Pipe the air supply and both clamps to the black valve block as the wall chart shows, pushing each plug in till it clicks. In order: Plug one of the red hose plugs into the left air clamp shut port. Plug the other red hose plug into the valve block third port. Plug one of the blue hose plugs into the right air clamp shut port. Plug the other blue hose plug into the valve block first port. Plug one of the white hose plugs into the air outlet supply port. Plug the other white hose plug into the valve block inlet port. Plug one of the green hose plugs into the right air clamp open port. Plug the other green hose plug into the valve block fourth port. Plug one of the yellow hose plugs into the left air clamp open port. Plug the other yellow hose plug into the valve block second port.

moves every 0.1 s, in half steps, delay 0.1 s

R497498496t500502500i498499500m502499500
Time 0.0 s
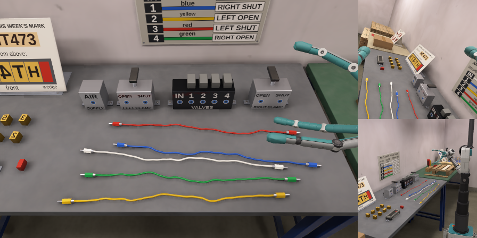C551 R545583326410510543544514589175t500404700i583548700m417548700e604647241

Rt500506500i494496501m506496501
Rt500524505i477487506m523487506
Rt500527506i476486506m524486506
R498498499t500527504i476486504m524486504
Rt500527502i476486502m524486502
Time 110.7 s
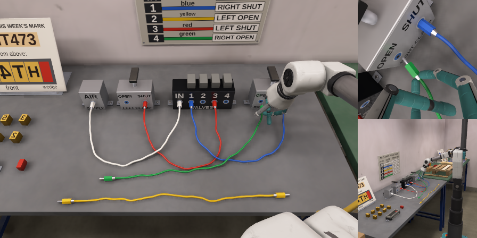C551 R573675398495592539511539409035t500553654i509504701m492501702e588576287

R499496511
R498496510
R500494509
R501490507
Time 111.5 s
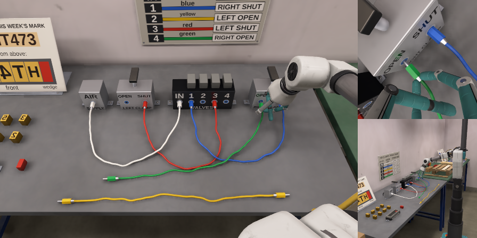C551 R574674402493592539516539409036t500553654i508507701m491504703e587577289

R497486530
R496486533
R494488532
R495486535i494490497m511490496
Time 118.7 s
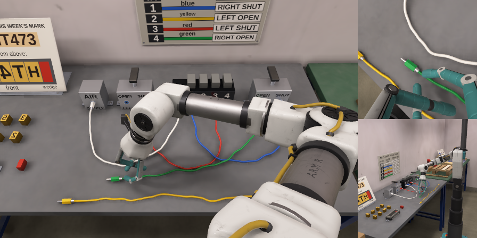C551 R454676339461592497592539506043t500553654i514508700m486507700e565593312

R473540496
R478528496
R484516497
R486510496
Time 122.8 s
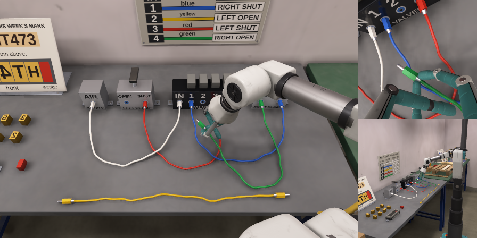C551 R519667375476592530556538426035t500553654i508503700m491504699e589576286

R586510562503548499500e496498509
R570516559501550498500
R553522556501548498500
R537526548501550498500
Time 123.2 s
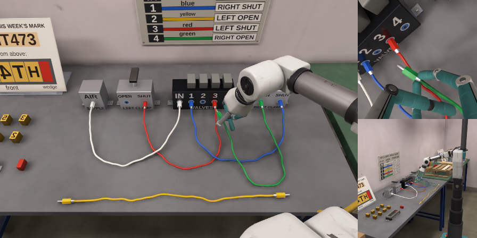C551 R536669388486592536532539413035t500553654i508503700m491504699e588576287

R524526542501548498500
R513520533500544500500
R504514524500536500500
R501508516501526498500
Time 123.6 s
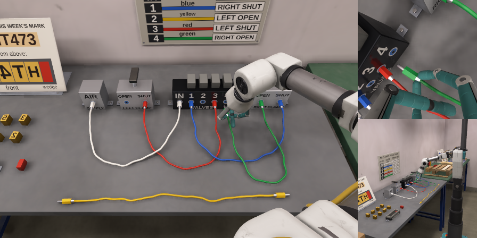C551 R541673394495592538511539408035t500553654i508503700m491504699e585578292

R498504510501518498500
R497500505
hold
hold
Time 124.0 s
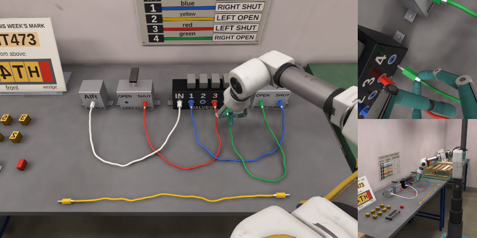C551 R541675397500592539500539408035t500553654i508503700m491504700e583580295

hold
R502496510
R504494520
R504494524
R502496519
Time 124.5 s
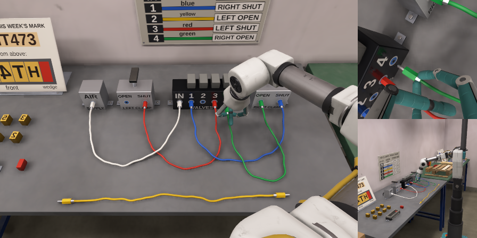C551 R542675398501592539500539408035t500553654i508503700m491504700e583580296

R500496513
R498494510
R496494509
R496492509
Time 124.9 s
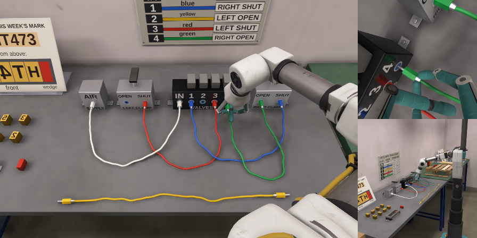C551 R542675401501592538500539408035t500553654i508503700m491504700e581581297

R496490509
R497488512
R497488516
R496488522
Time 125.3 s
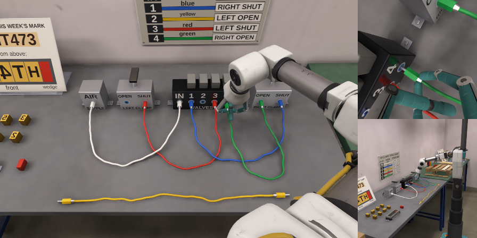C551 R542674403501592538500538408037t500553654i508506700m491507700e581581298

R496488527502500501500
R496488531
R496490531
R497488534
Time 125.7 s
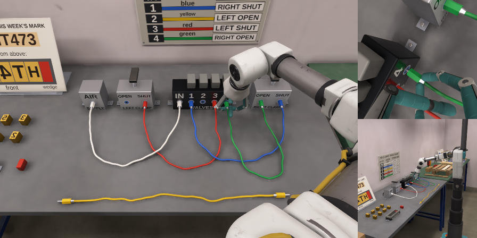C551 R542673405500593538499538407042t500553654i508511701m491512700e579582300

R497490534i489488495m511488495
R496490536i489485495m511485495
R496490531i488485495m512485495
R497492521
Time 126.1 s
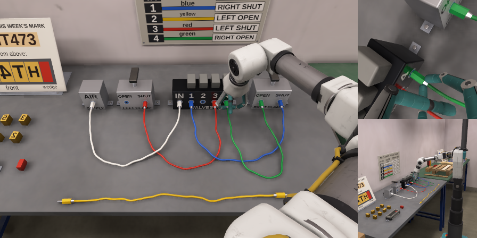C551 R542672408500593537499537407048t500553654i508517701m490517701e577582303

R498496504
R497504488
R498508475
R498508471
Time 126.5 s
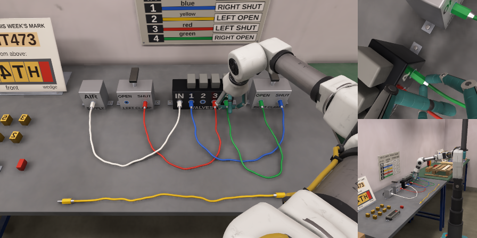C551 R542672408500593537499537407049t500553654i508518701m490518701e577582303

R497506472
R498504477i488495496m512495496
R498500481i488499496m512500496
Ri488503497m511503497
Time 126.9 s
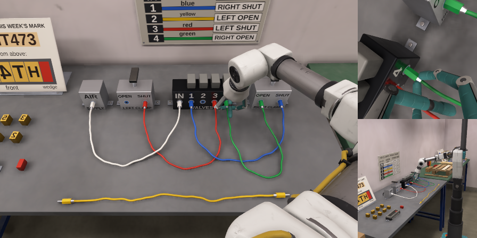C551 R542674405500592539499539408035t500553654i508504700m491504699e580582299

hold
Ri489504497
Ri490503497
hold
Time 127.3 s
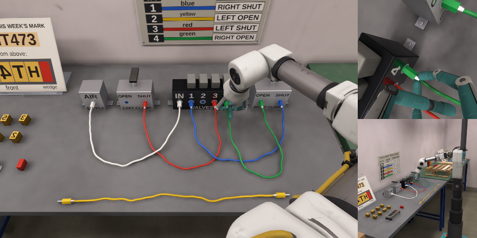C551 R542674404500592539499539408034t500553654i507504700m492504699e580582299

R499500493i510506500m493504500
Ri512506499m489506500
Ri513505499m486506500
Ri503501500m496501500
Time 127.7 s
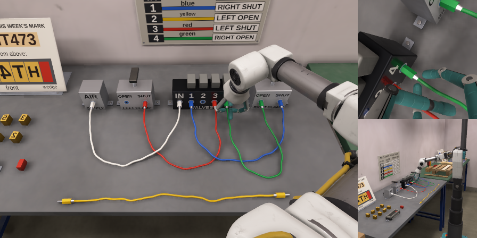C551 R542674403500592539499539408047t500553654i516510699m484509699e581582298

Ri497498501m503498501
Ri495498501m506498501
hold
Ri498499500m502499500
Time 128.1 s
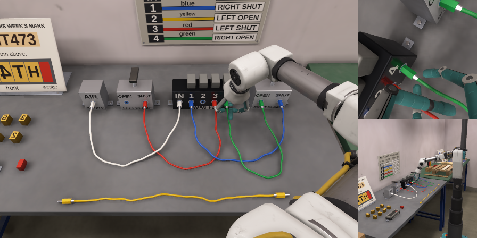C551 R542674403500592539499539408045t500553654i514508700m485508700e581582298

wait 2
R497478496500496500500
R498458495500490500500
R496442489500478500500
R493440481500464500500
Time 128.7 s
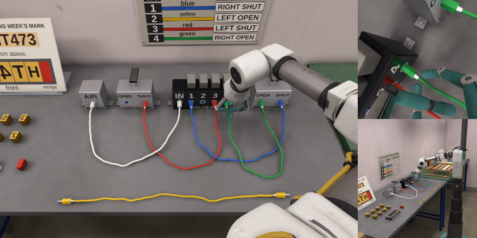C551 R542673403500592539500539408043t500553654i513508699m486507700e581581298

R483446470500456500500
R472456460500450500500
R452468447500450500500
R433478436500450500500
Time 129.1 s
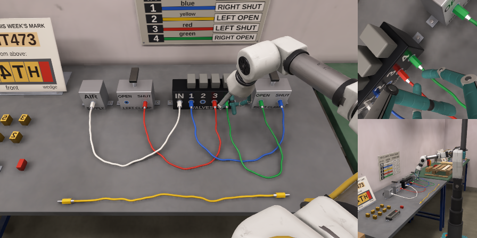C551 R539663400491592538521539410043t500553654i513508699m486507700e584577294

R413486426500452500500e514488480
R400492420500454500500
R390494418499456502500
R386496418499460502500
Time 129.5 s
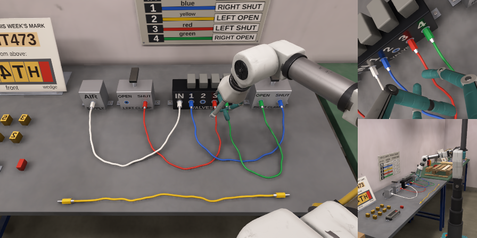C551 R527661389482592534544539419043t500553654i513508699m486507700e587575290

R383498419499464502500
R381498420500468500500
R381498420500470500500
R380498422500470500500
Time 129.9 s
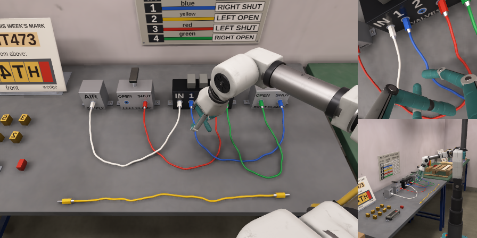C551 R508661376475592530560539430043t500553654i513508699m486507700e586576291

R382498423497470501500
R380498422498470499500e473516538
R380498422500472500500
R379496424500472500500
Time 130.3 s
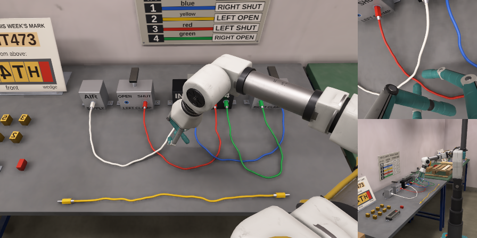C551 R491661365471592526569539439043t500553654i513508699m486507700e582580296

R379496424500472500500
R381496424500472500500
R381502424500470500500
R380506422499470502500
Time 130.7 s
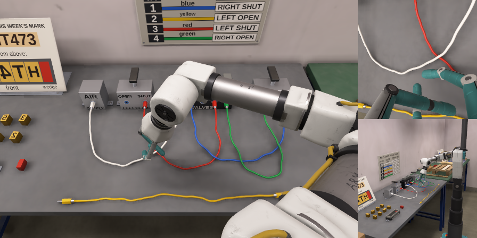C551 R470661352467592521579539452043t500553654i513508699m486507700e575584305

R382512423500468500500e429534557
R381518424500468500500e423536557
R382526427500464500500e417538554
R384532426500462500500e414542548
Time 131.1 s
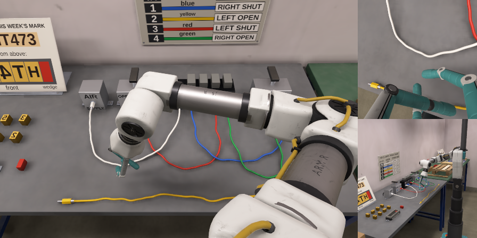C551 R453662341464592515585539465043t500553654i513508699m486507700e563590315

R388538428500458500500e412542543
R395540431500456500500
R412534443500458500500
R434526456500464500500
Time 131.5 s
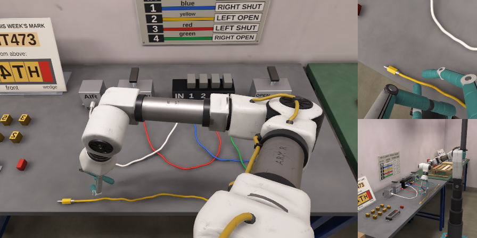C551 R432669328462592506591539486043t500553654i513508699m486507700e548597323

R455514468499474502500
R469508477499482502500
hold
hold
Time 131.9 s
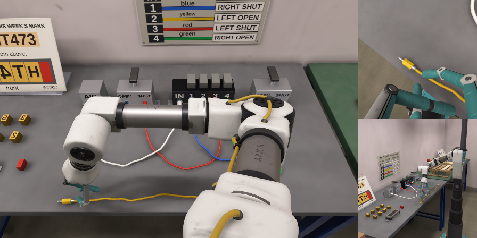C551 R424672322461592500592539501043t500553654i513508699m486507700e540600326

R495500496
hold
hold
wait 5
R489520499500502500500
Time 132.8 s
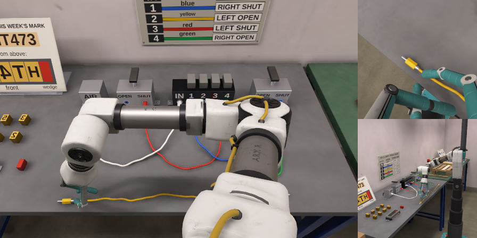C551 R422673321461592498592539503043t500553654i513508699m486507700e539601326

R480540500500504500500
R474554499
R471552500
R472542498
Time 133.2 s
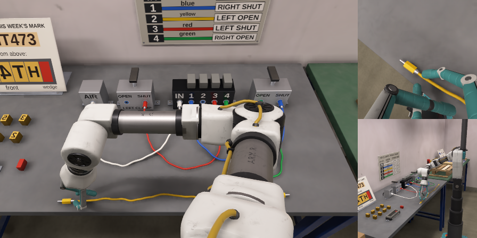C551 R419678321461592499592539502043t500553654i513508699m486507700e537603326

R477528498
R481516498
R488510497
hold
